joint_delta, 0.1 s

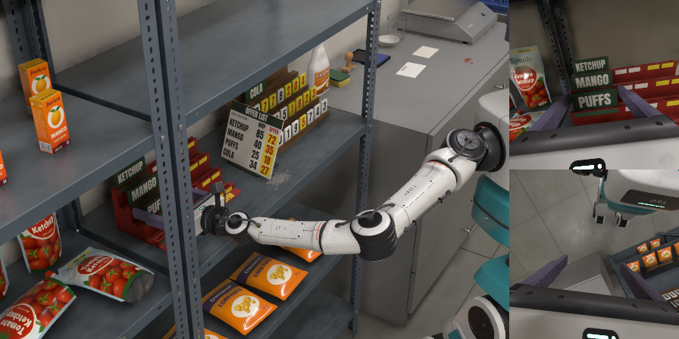R joints 161 29 -118 85 -32 109 -129, 334 -166 346, 0 0 -100, 0 100 0, 128. L joints 114 118 -119 72 22 11 -121, 353 877 84, 83 54 -9, 55 -84 1, 116. Torso joints 331. Base. Camera -1036 1142 1040, 79 -30 -53, -37 -93 -3

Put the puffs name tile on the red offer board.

L490499508502500499504500 B500500500
